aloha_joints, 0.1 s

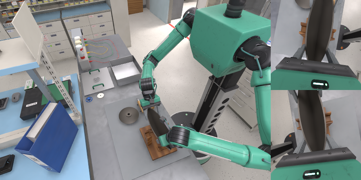R joints 44 9 -59 95 -126 86 -23, 519 111 175, 0 42 -91, 100 -1 -1, 71. L joints 27 51 -33 108 -103 85 -54, 519 267 175, 0 -43 -90, -100 -1 0, 73. Torso joints 831. Base. Camera 751 574 942, -20 -67 -72, -94 34 -6
[0.470, 0.882, -0.584, 1.879, -1.800, 1.476, -0.934, 0.66, 0.760, 0.152, -1.026, 1.661, -2.207, 1.505, -0.399, 0.65, 0.831, 0.000, 0.000, 0.000]

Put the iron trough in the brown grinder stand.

[0.465, 0.880, -0.592, 1.870, -1.802, 1.471, -0.958, 0.57, 0.752, 0.156, -1.032, 1.657, -2.208, 1.489, -0.415, 0.56, 0.831, 0.000, 0.000, 0.000]
